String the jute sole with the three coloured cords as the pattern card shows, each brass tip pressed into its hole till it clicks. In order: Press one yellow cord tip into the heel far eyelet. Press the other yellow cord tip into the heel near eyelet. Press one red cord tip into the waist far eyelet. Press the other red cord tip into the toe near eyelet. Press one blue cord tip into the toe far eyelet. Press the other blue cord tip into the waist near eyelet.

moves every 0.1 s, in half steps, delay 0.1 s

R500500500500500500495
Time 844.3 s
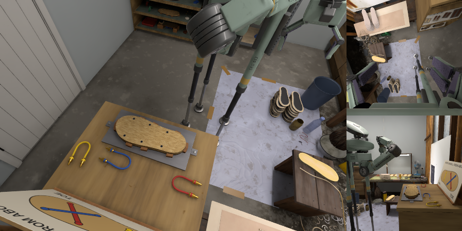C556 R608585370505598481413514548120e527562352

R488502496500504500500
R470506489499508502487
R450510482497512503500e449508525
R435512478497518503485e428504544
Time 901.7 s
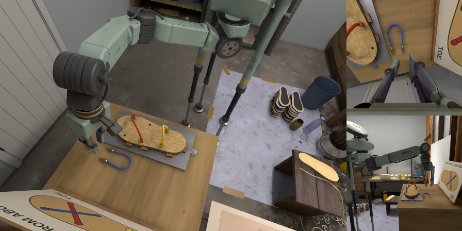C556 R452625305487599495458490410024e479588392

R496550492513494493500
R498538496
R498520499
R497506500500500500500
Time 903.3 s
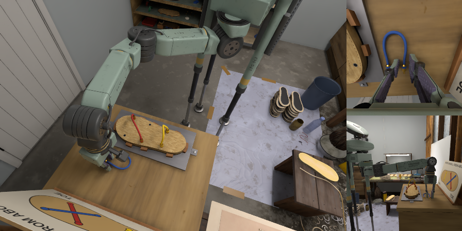C556 R455645302492600503462500408024e479597388

hold
R500504500500500500476
hold
hold
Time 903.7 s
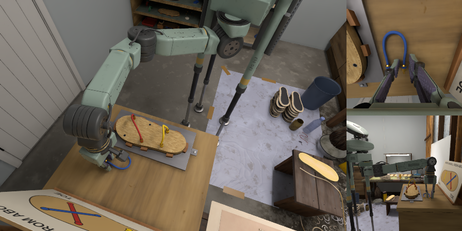C556 R455646302492600502462499408015e479597388

hold
hold
hold
hold
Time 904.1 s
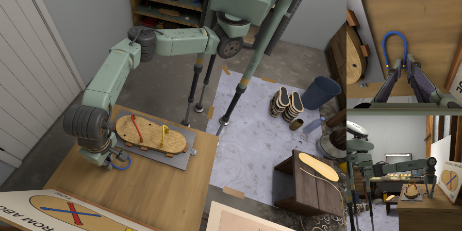C556 R455646302492600503462499408011e479597388

hold
hold
hold
R500478503497500503500
R499450504493502505500
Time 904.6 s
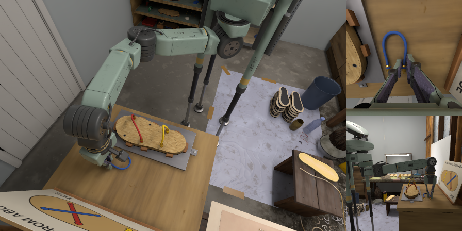C556 R455645302492600503462499408011e479596389

R497424507489504507500
R493412512487506507500
R492404516485506509500e495464537
R489402520484506507500
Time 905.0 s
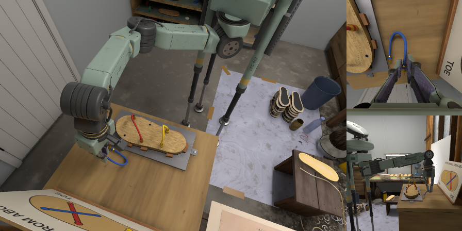C556 R454629304486599494459489410011e478588395

R487408523481508508500
R484422523481510508500
R484440523479510506500
R484460523479508504500
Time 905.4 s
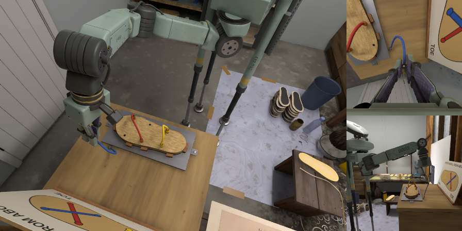C556 R451610309479596481454474415011e477582406

R483476525479508501500
R484484523479510501500
R485488521478510498500
R485492521477510497500
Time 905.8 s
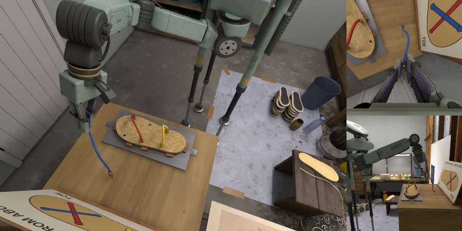C556 R448604314476591466448458425011e475584417

R486496520477508494500
R490494515478508492500
R493496512479508488500
R495496509480508486500
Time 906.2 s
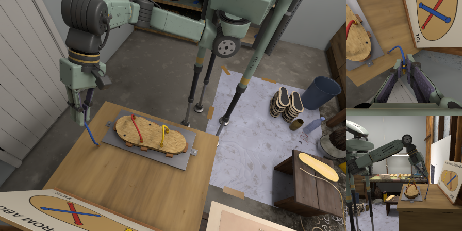C556 R445603318479585452441450437011e474590427

R495496506481508485500
R499492504480506484500
R503482505480506481500
R508470509482506478500
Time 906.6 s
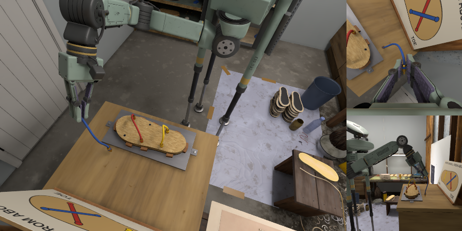C556 R445601319486579441431449448011e473596432

R518452512483504476500
R533438516485502475500
R550428520486502473500
R564428523489502473500
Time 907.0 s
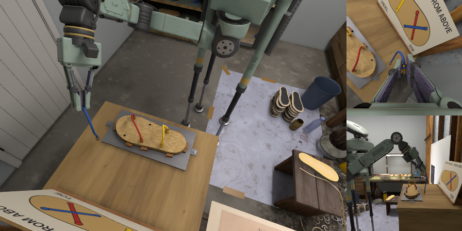C556 R450590322497574433423456455011e474596435

R578434527489500473500
R587444532488500470500
R589464533491500470500
R587484532491498470500
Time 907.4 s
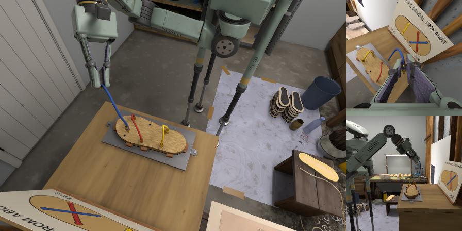C556 R467577328511567427414469459011e475597440

R581500530493496471500
R570514528493496471500
R556530523494496472500
R540544517496496473500
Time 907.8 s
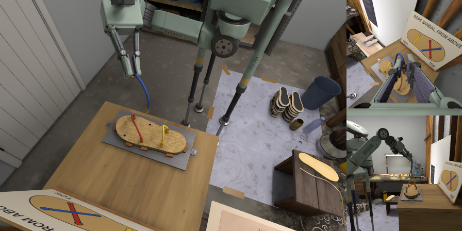C556 R484578335525559423410485459011e476607447

R527556514498498477500
R517562511500498482500
R509560505499500489500
R502556501501500496500
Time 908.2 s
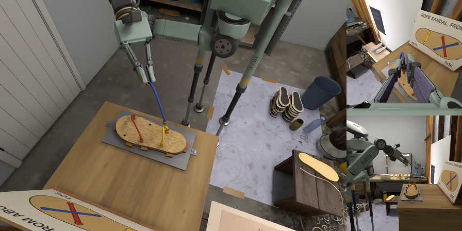C556 R489591338535553422409499459011e478621451

R494552495501500498500
R484550487
R472548480
R465546474
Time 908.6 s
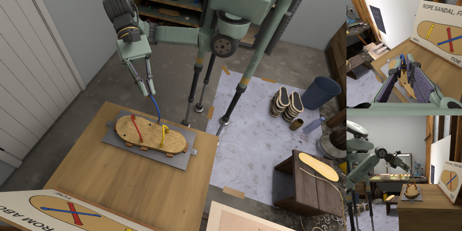C556 R487601336535553423409500458011e479628450

R457546468
R454548465
R452550464
R455550466
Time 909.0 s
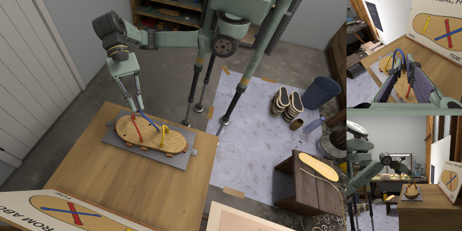C556 R478611329536553423409500458011e478633445

R460552470
R468550476
R475550483
R484546487
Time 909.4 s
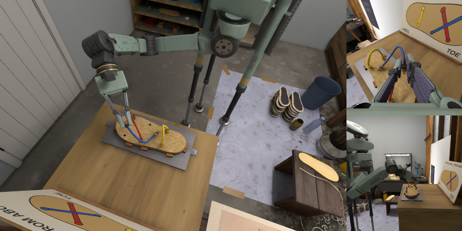C556 R469623323536553423409500458011e479638441

R492540494
R497534497
R498518499
hold
